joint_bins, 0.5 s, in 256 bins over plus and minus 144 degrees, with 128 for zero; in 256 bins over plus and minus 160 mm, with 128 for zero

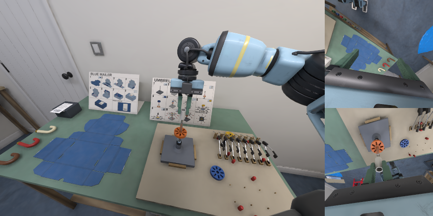R joints 136 33 -100 84 -57 98 73, 501 -171 1097, -25 9 -96, -37 -93 0, 19. L joints 24 129 22 87 130 -108 12, 370 467 1291, 0 0 -100, 0 100 0, 110. Torso joints 430. Base. Head -12 36. Camera 187 -19 1356, 79 -17 -59, -21 -98 0

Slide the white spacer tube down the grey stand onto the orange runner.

126 129 127 130 126 125 128 33 128 128 128 128 128 128 128 255 128 128 128 128 128 128
